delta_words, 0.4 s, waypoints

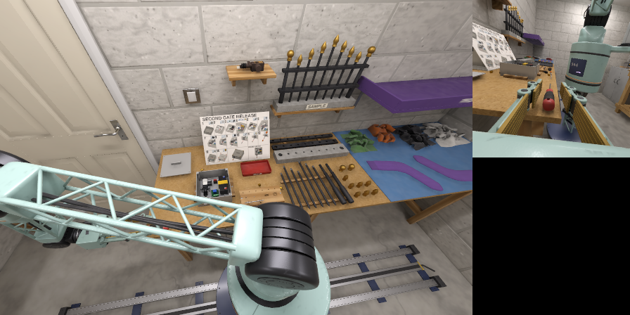R -406 773 299, 99 8 15, 15 0 -99, 51. Base. Head -51 47. Camera 1653, 0 73 68, 100 0 0

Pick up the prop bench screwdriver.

R right 2 down 39 away 1 cw 1 B500500500
